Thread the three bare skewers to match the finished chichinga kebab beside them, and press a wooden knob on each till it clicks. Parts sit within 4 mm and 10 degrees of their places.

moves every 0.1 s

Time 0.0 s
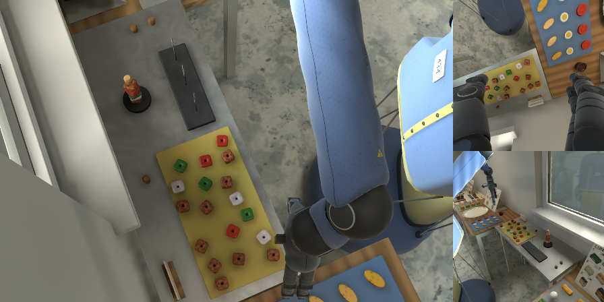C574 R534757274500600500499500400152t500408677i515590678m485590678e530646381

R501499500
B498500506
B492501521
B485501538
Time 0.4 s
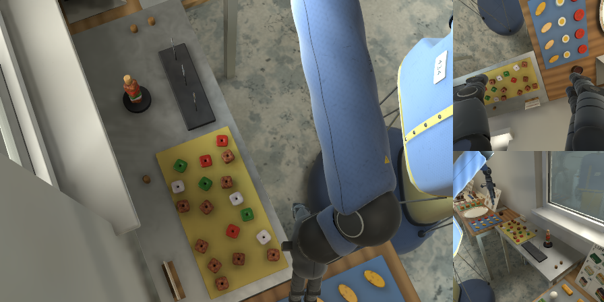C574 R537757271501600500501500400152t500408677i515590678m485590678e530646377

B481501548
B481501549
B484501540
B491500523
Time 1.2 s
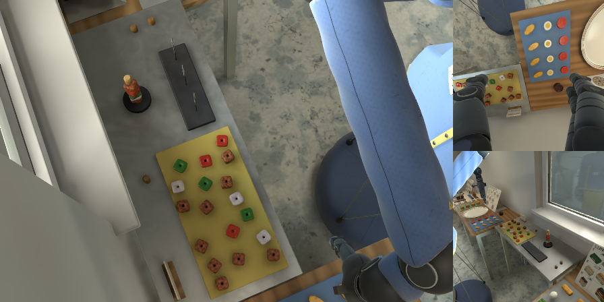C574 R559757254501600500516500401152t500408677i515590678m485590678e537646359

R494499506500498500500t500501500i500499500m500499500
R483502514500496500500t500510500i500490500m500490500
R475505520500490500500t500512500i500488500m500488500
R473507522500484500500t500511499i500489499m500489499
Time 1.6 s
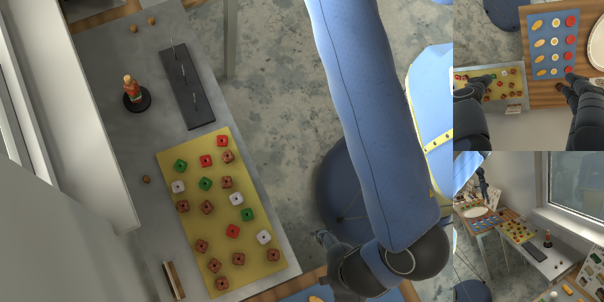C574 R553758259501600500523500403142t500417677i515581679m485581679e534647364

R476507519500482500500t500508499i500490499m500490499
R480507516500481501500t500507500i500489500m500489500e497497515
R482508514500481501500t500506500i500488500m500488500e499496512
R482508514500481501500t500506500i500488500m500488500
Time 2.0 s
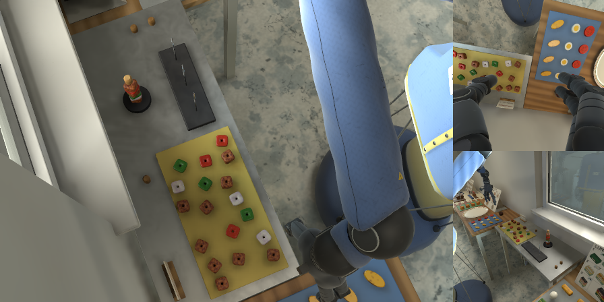C574 R542762267500600500553500415116t500427677i515566678m485566678e532645372

R483509513500481500500t500507500i500488500m500488500
R482510514500481500500t500508500i500488500m500488500
R482510513500481500500t500508500i500488500m500488500
R483510513500481501500t500509500i500488500m500488500
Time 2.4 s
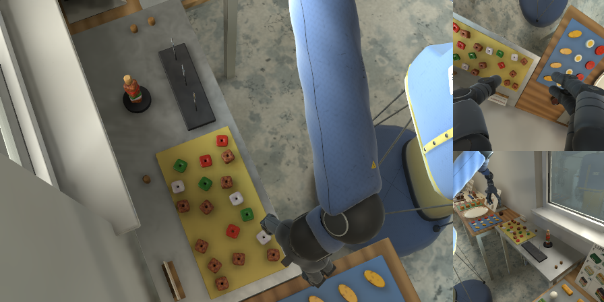C574 R534767273501600500575499434093t500436677i515552678m485552678e530645377

R483511513500481501500t500509500i500488500m500488500e498499508
R484511513500481500500t500510500i500488500m500488500e499498508
R484512513501481500500t500510500i500488500m500488500e498500507
R483512513501481501500t500510500i500488500m500488500
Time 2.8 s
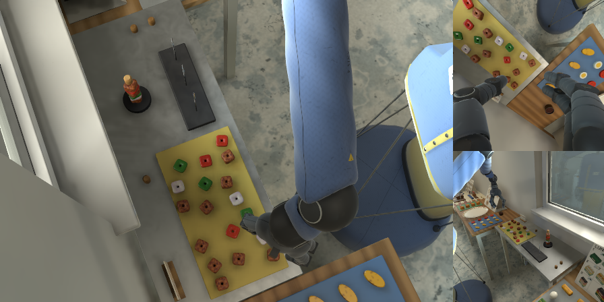C574 R526772279500600500591500458067t500448677i515538678m485538678e529645381

R484512512500481501500t500512500i500495500m500495500
R484512513500481500500t500512500i500495500m500495500
R484512513500481500500t500512500i500497500m500497500
R483512512500481500500t500503500i500499500m500499500
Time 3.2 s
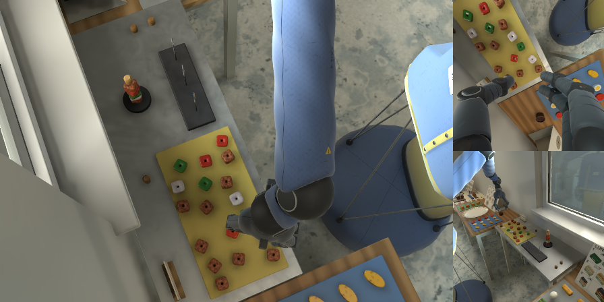C574 R518778285501600500599500485047t500462677i515532678m485532678e528646384

R484513513500481501500t500506499i500493499m500493499e498501505
R485513512500481501500t500504500i500499500m500499500e499500504
R485513512500481501500t500507499i500496499m500496499e497502504
R484513512500481500500t500515496i500491497m500491497e496504504
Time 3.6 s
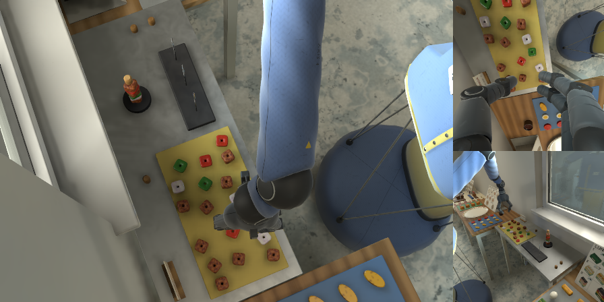C574 R512783290500600500599500511040t500467676i515529678m485529678e527646386

R484514512500481500500t500501500i500502500m500502500e497504503
R484514511500481500500i500504501m500504501e497504502
R485514511500481501500t500494502
R485514511500481501500
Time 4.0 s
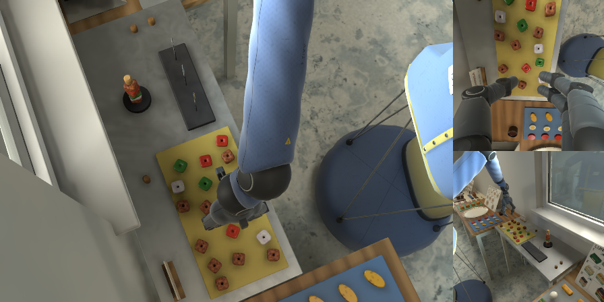C574 R504791295500600500591500542039t500469676i515530678m485530678e526647387

R485515512500481500500
R485515512500481500500
R483518514500481501500
R481521515500482501500e484520510
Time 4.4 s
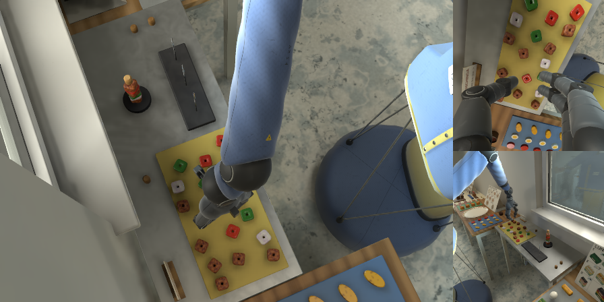C574 R496799301500600500575500566039t500468676i515530678m485530678e524649388

R482521514500488500500e480526513
R485519511500494500500e482525511
R493511505e489516506
R499503501
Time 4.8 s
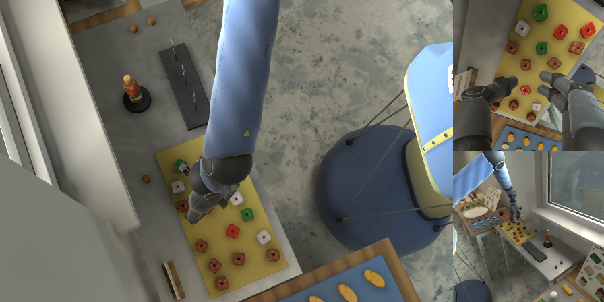C574 R491806305501600500569500572039t500468676i515530678m485530678e518658393

R501498499500500501500
R502498499
R501500499
R500506499
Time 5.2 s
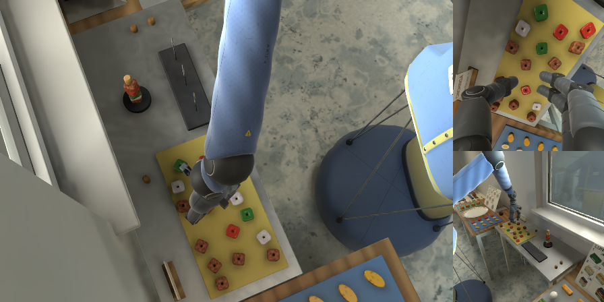C574 R491806305500600500569500572039t500468676i515530678m485530678e518658393

R499515499
R495526500500499500500e483531501
R491534501500498500500e479540503
R492537501
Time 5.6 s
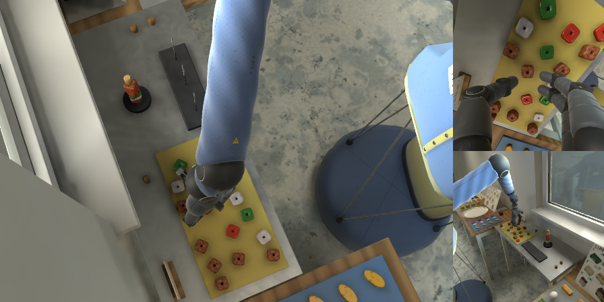C574 R488818306501600500568500573039t500468676i515530678m485530678e512668394

R495533500500499501500
R500523499e490523497
R502513499e491520502
R501506500
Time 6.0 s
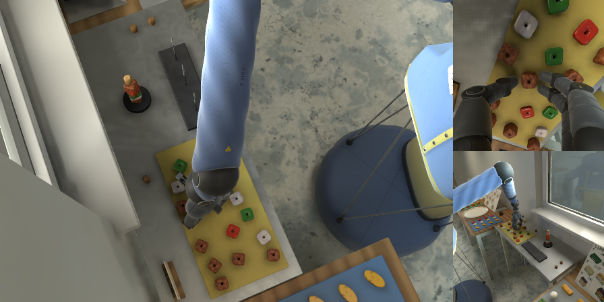C574 R487828306500600500568500574039t500468676i515530678m485530678e508678393

hold
hold
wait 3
R502498498
hold
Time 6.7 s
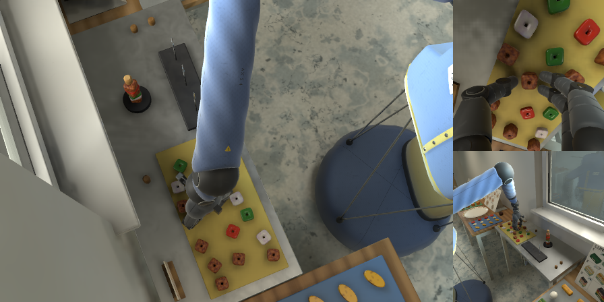C574 R487828305500600500568500574039t500468676i515530678m485530678e508678393

R502498499
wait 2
Rt500503500i500497500m500497500
Rt500504500i500496500m500496500
Rt500504500i500496500m500496500
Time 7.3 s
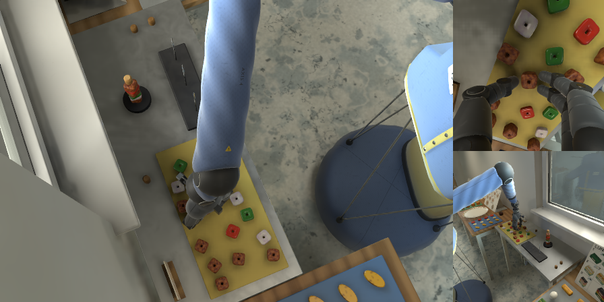C574 R487828306500600500568500574037t500470676i515529678m485529678e508678393

Rt500504500i500496500m500496500
Rt500504500i500496500m500496500
Rt500504500i500496500m500496500
Rt500499500i500501500m500496500
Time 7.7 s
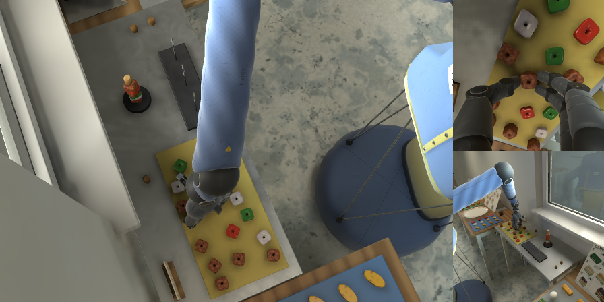C574 R487828305500600500568500574027t500475676i515525678m485524678e508678393

Ri500501500m500496500
Rt500501500i500499500m500501500
Rt500505499i500497500m500499500
Rt500506498i500496499m500499499
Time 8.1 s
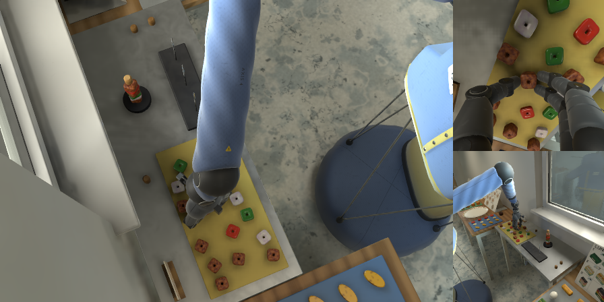C574 R487828305500600500568500574028t500474677i515525678m485522678e508678393

Rt500504499i500497499
R501498499i500496499m500497499
R501494499t500504499
R501488499t500505499i500495499m500496499
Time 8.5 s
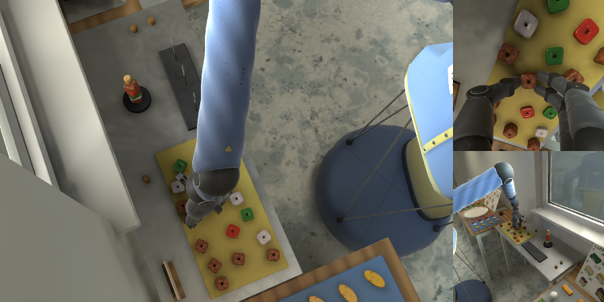C574 R487827305500600500568500574026t500475676i515524678m485522678e508678393

R501480501
R500474503
R498468512500501500500
R496465524500502500500t500505498e508478525
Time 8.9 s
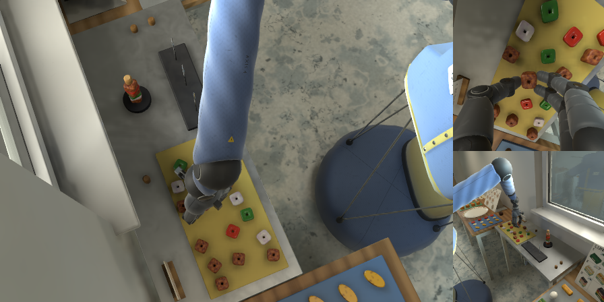C574 R487817308499600500568500573025t500476676i515524678m485522678e510671398

R493465535500504500500t500506498e509476534
R492468540500506499500i500494498m500496499
R491471543501507499500t500507498m500495499
R491473545501507500500
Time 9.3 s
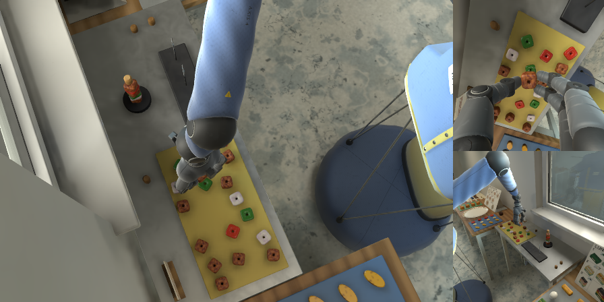C574 R483803325500600500573501568024t500476676i515524678m485522678e514662415

R491476545501507500500e507494546
R491477546501507500500e504504550
R490479548501507500500e507503548
R490480549501507499500e511497543
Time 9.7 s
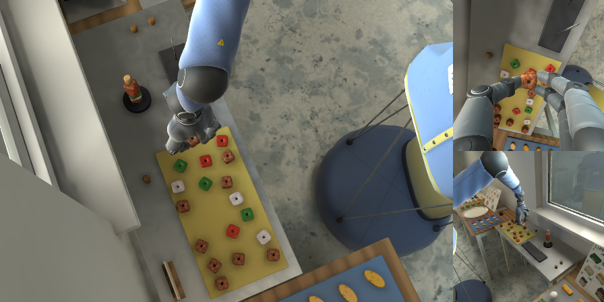C574 R478794345499600499580501560024t500476676i515524678m485521678e517660436

R491480548501507499500
R491482548501507500500e509508546
R490483549501507500500e509512547
R490484550501507500500e512507541
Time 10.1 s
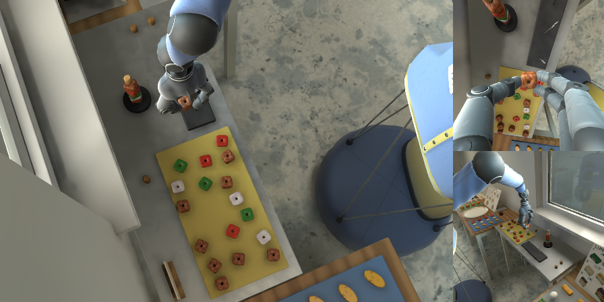C574 R474787366500600499586501551024t500476676i515524678m485521678e523661457

R490484549501507500500e516500536
R491486549501507500500e517500534
R490488550501507500500e516501532
R490488551501507500500e516502531
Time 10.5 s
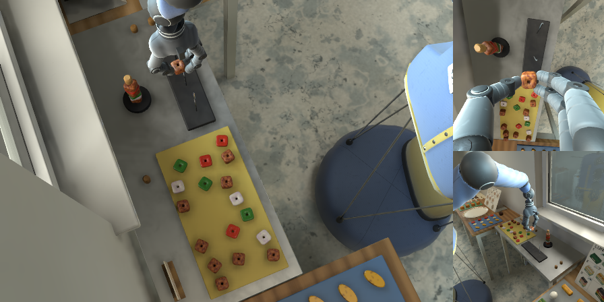C574 R469781388500600499591501542024t500476676i515524678m485521678e530661473

R490490550501506500500e516504529
R491492546501505500500e515505526
R493495537e510504519
R495496525e506503512
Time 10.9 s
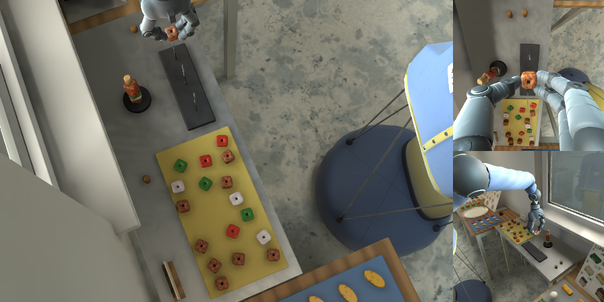C574 R465778408500600499594500535024t500476676i515524678m485521678e537662484

R497497515e503502507
R500498508e501503504
R501498503e500502502
hold
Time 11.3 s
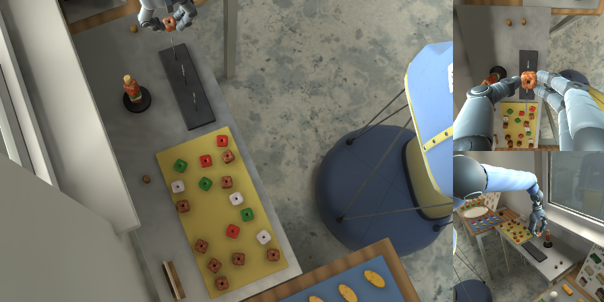C574 R464778413500600500594500535024t500476676i515524678m485521678e539662487

hold
hold
R499508500500504500500
R498519502500506500500
